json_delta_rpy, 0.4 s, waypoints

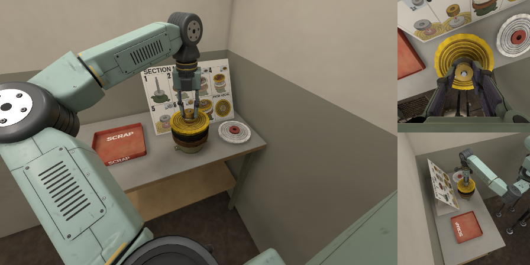R 650 -205 1006, 0 0 -100, -46 -89 0, 36. Camera 230 -36 1315, 66 -32 -68, -44 -90 0

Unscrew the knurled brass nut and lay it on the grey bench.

{"arm": {"position": {"x": -0.5, "y": -1.0, "z": 0.0}, "rotation": {"roll": 0.0, "pitch": 0.0, "yaw": 51.9}, "grip": 0.25}}
